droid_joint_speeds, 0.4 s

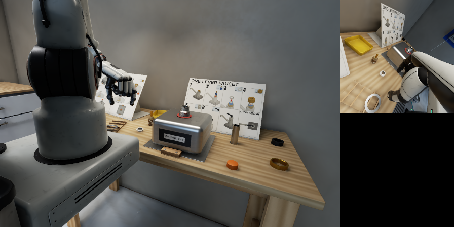R joints -42 10 121 -61 84 110, 461 191 981, 1 -4 -100, 29 -96 4, 50, tips 22 18 177, 21 115 178, 9 62 105, -14 57 94, -30 55 84. Torso joints 553. Base. Camera -200 -336 1181, 88 36 -29, 39 -92 5

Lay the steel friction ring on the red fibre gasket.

[-0.24, 0.31, -0.22, 0.08, 0.07, 0.21, 0.63, 0.000, 0.000, 0.000, 0.000, 0.000, 0.000, 0.000, 0.000, 0.000, 0.000, 0.000, 0.000, 0.000, 0.000, 0.000, 0.000, 0.000, 0.000, 0.000]
